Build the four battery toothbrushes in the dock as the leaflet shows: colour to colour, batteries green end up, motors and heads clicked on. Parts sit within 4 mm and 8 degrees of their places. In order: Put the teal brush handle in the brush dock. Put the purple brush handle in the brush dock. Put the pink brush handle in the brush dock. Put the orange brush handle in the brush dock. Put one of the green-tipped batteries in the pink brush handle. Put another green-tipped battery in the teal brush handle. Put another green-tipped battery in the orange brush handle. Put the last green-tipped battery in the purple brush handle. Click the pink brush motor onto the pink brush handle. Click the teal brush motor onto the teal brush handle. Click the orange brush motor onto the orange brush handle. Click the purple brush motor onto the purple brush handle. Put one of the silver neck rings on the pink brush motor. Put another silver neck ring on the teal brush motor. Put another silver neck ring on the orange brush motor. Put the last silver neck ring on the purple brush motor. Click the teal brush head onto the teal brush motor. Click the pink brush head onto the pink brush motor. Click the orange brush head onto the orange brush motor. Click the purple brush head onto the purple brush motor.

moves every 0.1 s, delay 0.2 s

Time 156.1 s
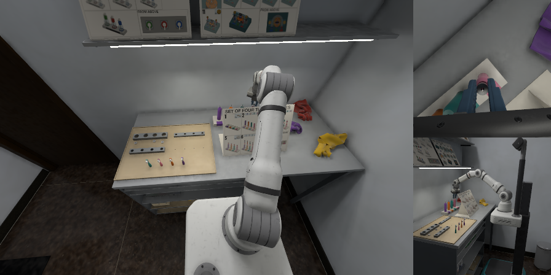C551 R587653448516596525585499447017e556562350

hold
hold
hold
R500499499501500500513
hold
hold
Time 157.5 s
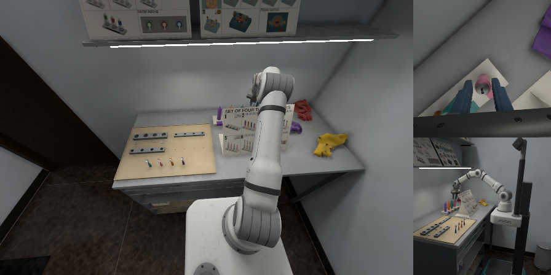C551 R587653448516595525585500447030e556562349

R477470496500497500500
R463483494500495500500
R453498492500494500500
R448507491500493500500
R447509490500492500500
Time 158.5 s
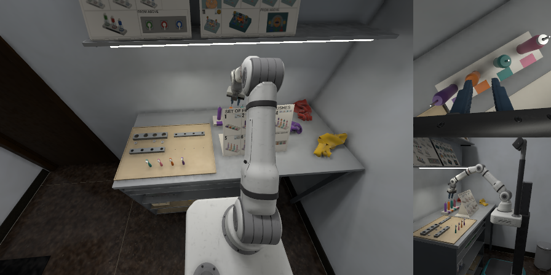C550 R546646441512595529594499465030e536547341

R448509485500492501500
R447509485500491501500
R448509484500491500500
R448509483500492500500
R448510482501492500500
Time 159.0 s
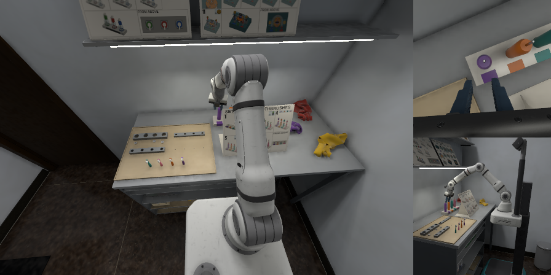C551 R517651433507595531598500480030e523545338

R449510482501491500500
R449509481500491501500
R449509480500491501500
R450510479500491500500
R450509478500491500500
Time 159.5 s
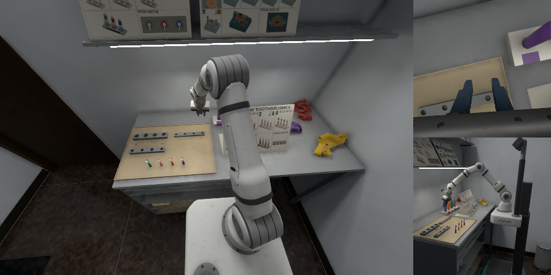C550 R488656424502594533600500496030e510545334

R450509478501491501500
R450509478501491501500
R450509477500491500500
R450509476500491500500
R451509475500491501500
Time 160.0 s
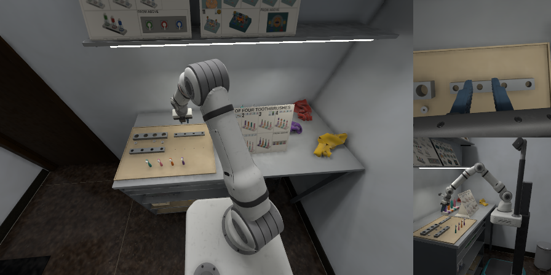C550 R461661412496594534599500513030e497547330

R452509475501491501500
R453510475501491500500
R458514477500492500500
R467517481500494501500
R480520488500497501500
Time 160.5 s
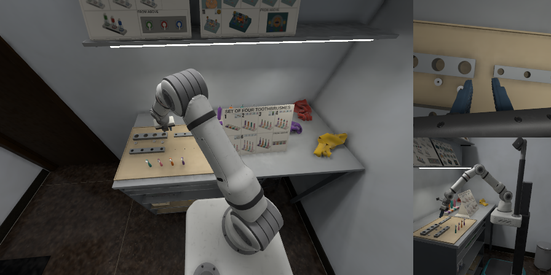C550 R434667399490594534596499530030e484552325

R491520495
R498513499500499500500
R500504500
hold
hold
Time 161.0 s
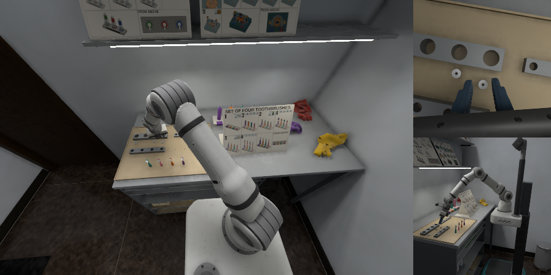C551 R426676394489594533594500534030e479557326

R500508500
R500516500
R500520500
R500520500
R501517500
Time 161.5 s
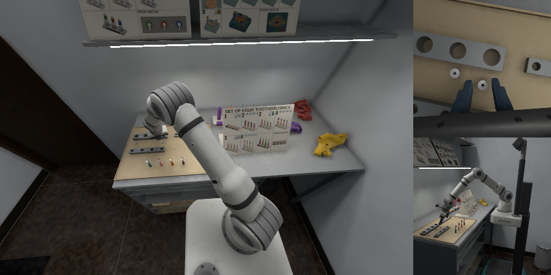C550 R426680394488594533594500534030e477560327

R501512500
R500505500
hold
hold
R500500500500500500470
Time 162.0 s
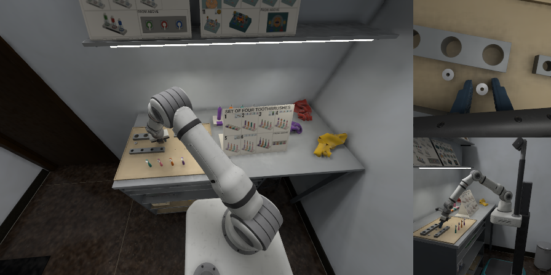C550 R426687395488594533594500534030e476564329

hold
hold
hold
hold
hold
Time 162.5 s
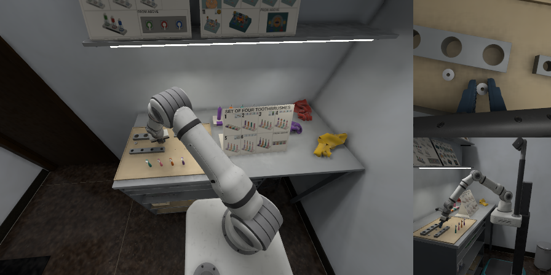C550 R426687395488594533594500534017e476564329

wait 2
R500490500
R501478500
R506465503500501500500
R513460508499503500500
R524465516499505500500
R535475522500506500500
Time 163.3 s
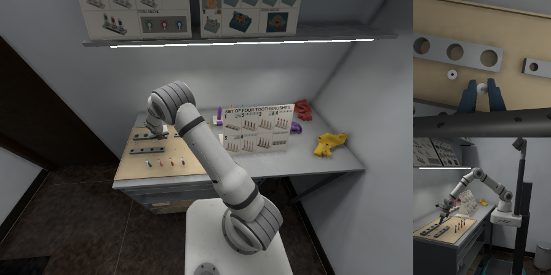C550 R429674396489594533595500532017e481556326

R542483526500507500500
R545487527500509500500
R547489527500509500500
R547488526501509499500
R548488525500509499500
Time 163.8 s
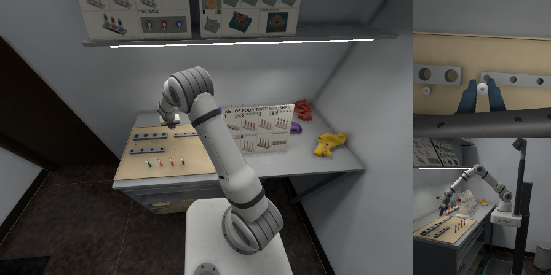C550 R452664410493594534598501518017e494549330

R548488524500508500500
R549488524500508500500
R549488522500509500500
R549488521500509499500
R550488521501509499500
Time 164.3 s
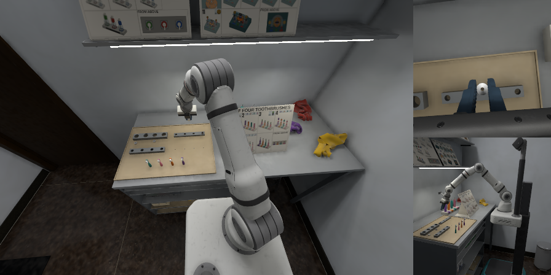C550 R478657422499594534600501502017e507546334

R550488520501508500500
R550488518500508500500
R551488518500508499500
R551488518500509499500
R551488516500509500500
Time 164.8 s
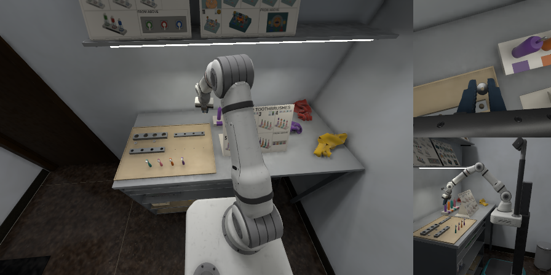C550 R506651433505594535599500486017e520545337

R551488515500508500500
R552488514500508500500
R552488513500508499500
R552488513501508499500
R553488512500508500500
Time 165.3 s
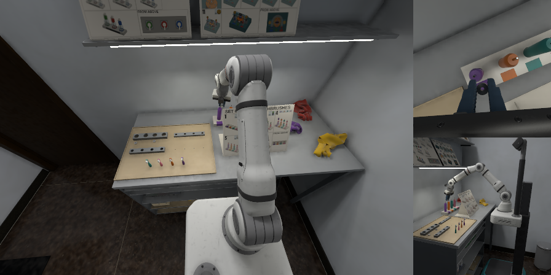C551 R534645441510594533596500471017e532546340

R553489511500508500500
R551490510500507500500
R542495507500506499500
R532502505500505499500
R519512503
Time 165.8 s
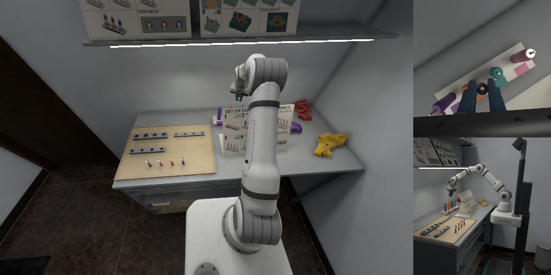C550 R562639446515594531591500458017e543549343

R509517502501501500500
R503513500
hold
hold
R499503499
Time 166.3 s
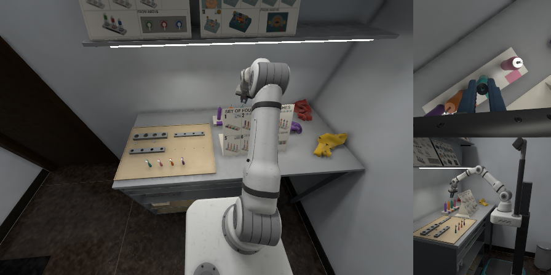C551 R567645447516594532590500456017e546552345

R499507500
R500508500
R500506500
R500503499
hold
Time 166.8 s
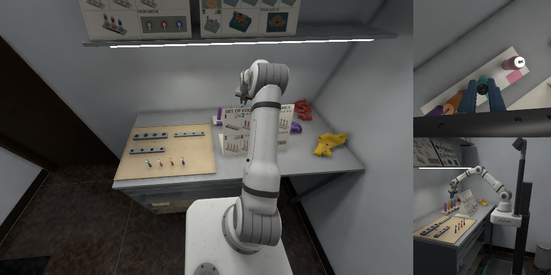C550 R567648447516594532590500456017e546553346

R500500500
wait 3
R500506499
R500512500
R500512500
R500508500
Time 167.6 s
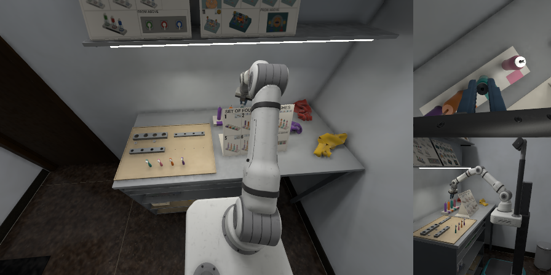C550 R567650447516594532590500456017e546555347

R500504500
R500501500
hold
hold
hold
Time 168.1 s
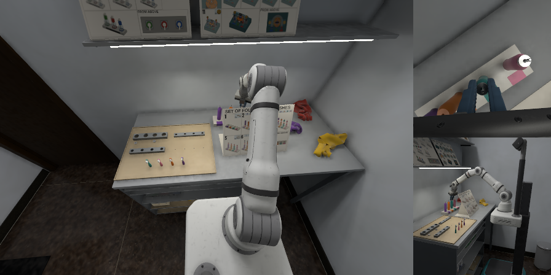C550 R567653447516594532590500456017e546556347

R500500500500500500513
hold
hold
hold
hold
hold
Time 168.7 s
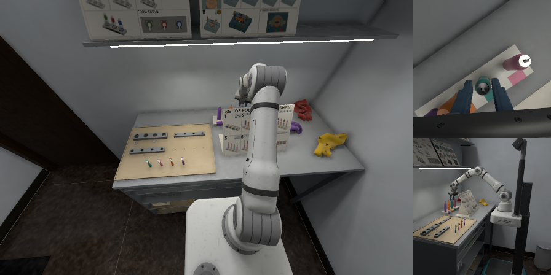C550 R567653447516594532590500456030e546556347

R499488499
R497475499
R489468498500499500500
R480470496500498500500
R467483495501497499500
R456497493501496499500
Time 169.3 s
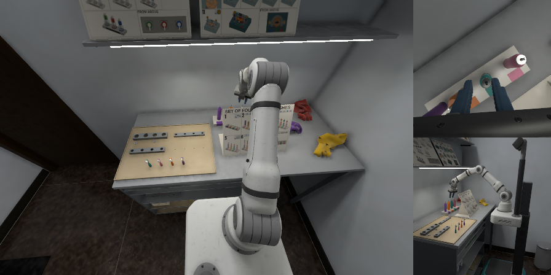C550 R562642446515594532590500457030e544550343

R450506492501495500500
R449508492501495500500
R448509490501495500500
R448510489501495499500
R448510488501495500500
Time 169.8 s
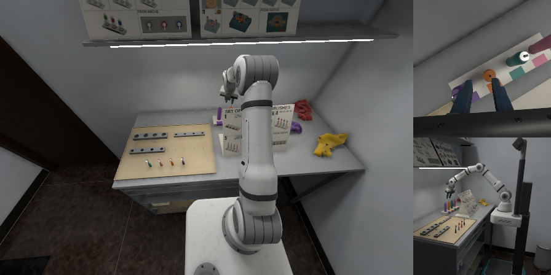C550 R536644442513593535594500465030e532546340

R449509488501495500500
R449509487502495500500
R449509486502495500500
R449509485501495500500
R450509485501494500500
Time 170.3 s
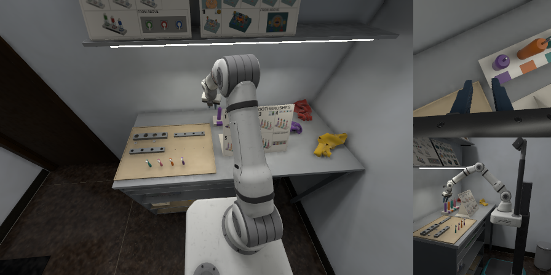C550 R508649436511591539597500474030e519545337

R450510484501494500500
R450510483501495500500
R450509482501495500500
R450509482501494500500
R451509481501494500500
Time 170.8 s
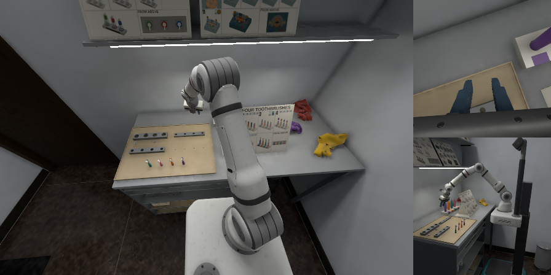C550 R480654427507591542599500484030e506546334

R451510480502494500500
R451509480502495500500
R451509479501495501500
R452509478501494501500
R452509478501494500500
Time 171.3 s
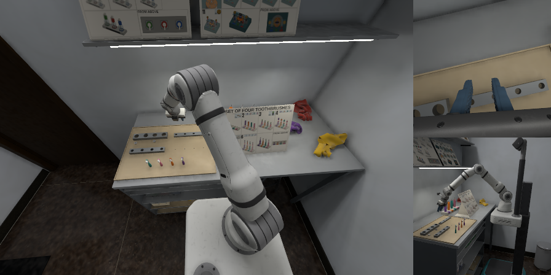C550 R453659417503589545600500494030e492550330

R452509477501495500500
R453510476502495500500
R454510475502495500500
R455510475501495501500
R460513479501495501500
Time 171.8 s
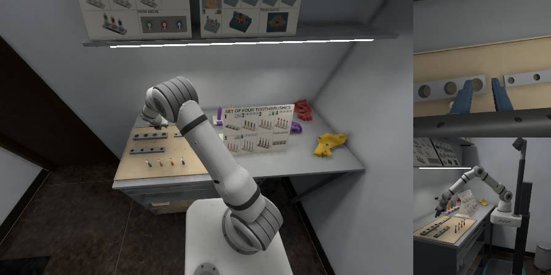C550 R426665404498588547600499505030e478556324

R469517483
R482520490500498500500
R492519496
R498512499
hold
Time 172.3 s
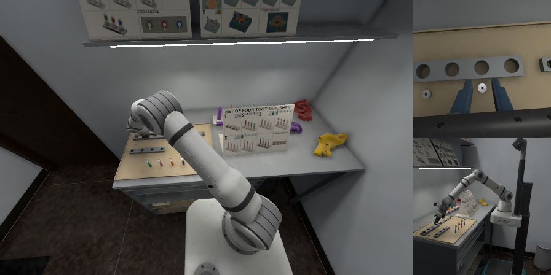C550 R412674397496588548600500510030e469564322

R500500499
hold
R500502500
R501508500
R501516500
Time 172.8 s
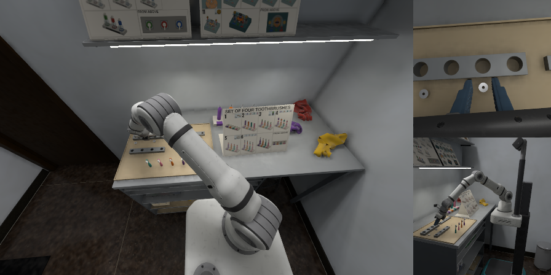C550 R412675396495588548599500510030e469565322

R500520500
R499520500
R500516500
R500511500
R501506500
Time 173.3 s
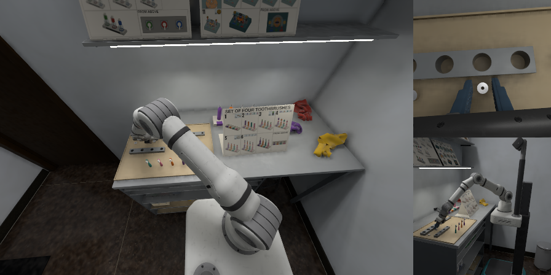C550 R412685396495588548599500510030e467570324

hold
hold
R500499499500500500470
hold
hold
hold
